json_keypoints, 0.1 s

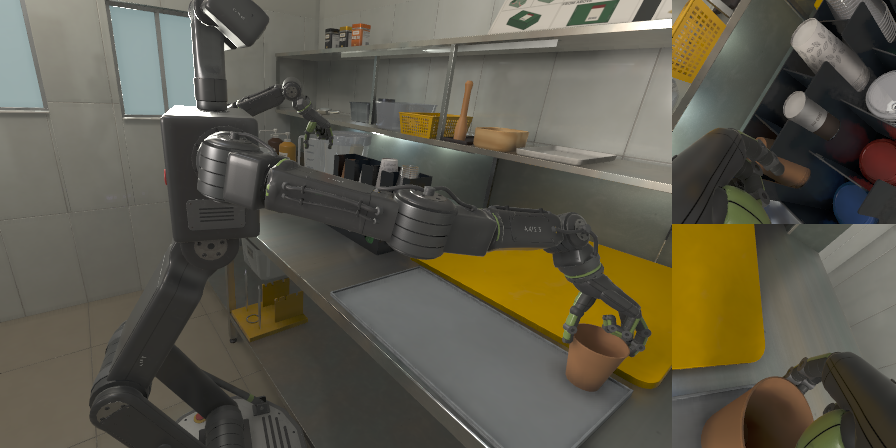R 668 -482 103, -9 -15 -98, 85 -52 0, 85, tips 15 -2 125, 24 99 125, 6 98 125, -10 41 63, -21 39 57. L 401 470 307, 2 18 -98, -100 8 -1, 49, tips 15 -3 124, 15 -90 126, 6 -43 74, -10 -41 66, -21 -39 59. Base. Camera 11 -823 512, 32 88 -36, 94 -33 6
{"right": {"points": [678.9, -464.1, 221.7, 623.7, -454.9, 103.2, 713.2, -509.7, 103.8], "thumb": [14.9, -1.9, 124.5], "index": [23.6, 98.7, 125.1], "middle": [6.0, 97.6, 125.5], "ring": [-9.6, 40.7, 63.4], "little": [-21.3, 39.3, 57.5]}, "left": {"points": [397.8, 448.5, 424.8, 366.3, 472.8, 306.5, 434.9, 466.9, 307.0], "thumb": [14.6, -2.9, 124.4], "index": [15.0, -90.2, 125.8], "middle": [6.0, -43.3, 74.4], "ring": [-9.7, -40.6, 65.8], "little": [-21.1, -39.1, 59.5]}, "base": [0.0, 0.0, 0.000]}

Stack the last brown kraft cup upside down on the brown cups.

{"right": {"points": [678.9, -464.2, 221.7, 630.1, -458.9, 103.3, 706.8, -505.9, 103.7], "thumb": [15.3, 1.3, 125.2], "index": [23.6, 97.2, 125.2], "middle": [6.0, 95.4, 125.8], "ring": [-9.7, 41.0, 62.4], "little": [-21.1, 39.3, 57.3]}, "left": {"points": [397.7, 448.2, 424.9, 366.0, 472.6, 306.6, 434.7, 466.7, 307.1], "thumb": [14.7, -3.1, 124.5], "index": [15.1, -90.9, 125.8], "middle": [6.0, -43.3, 73.7], "ring": [-9.7, -40.6, 65.4], "little": [-20.8, -39.1, 59.6]}, "base": [0.0, 0.1, 0.000]}
